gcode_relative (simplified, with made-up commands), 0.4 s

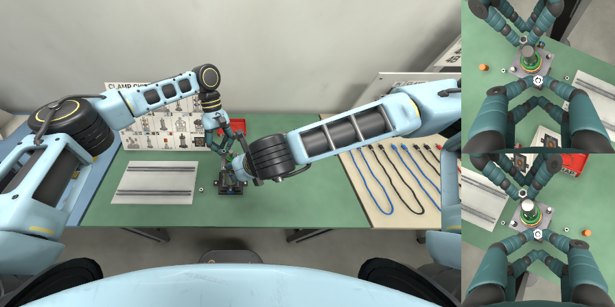R 372 -31 193, 40 18 -90, 41 -91 0, 7, tips 19 -12 130, 19 12 130, -19 5 128, -19 -6 129. L 454 30 191, -42 -18 -89, -40 92 0, 7, tips 19 12 130, 19 -12 130, -19 -5 128, -19 5 128. Base. Head 0 54. Camera 126 0 620, 58 0 -81, 0 -100 0

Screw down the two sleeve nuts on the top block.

T1 G91 G1 X3.3 Y-5.4 Z-0.5 A0.0 B-0.1 C19.6 S17.6
T1 M100 (thumb) 0.0 -17.3 4.7
T1 M100 (index) 0.0 24.2 8.5
T1 M100 (middle) 0.0 20.1 7.6
T1 M100 (ring) 0.0 -20.2 7.6
T2 G91 G1 X-3.2 Y5.1 Z-0.7 A-0.3 B0.0 C19.5 S16.9
T2 M100 (thumb) 0.2 16.6 5.7
T2 M100 (index) 0.0 -22.8 8.3
T2 M100 (middle) 0.0 -20.1 7.6
T2 M100 (ring) 0.0 20.1 7.6
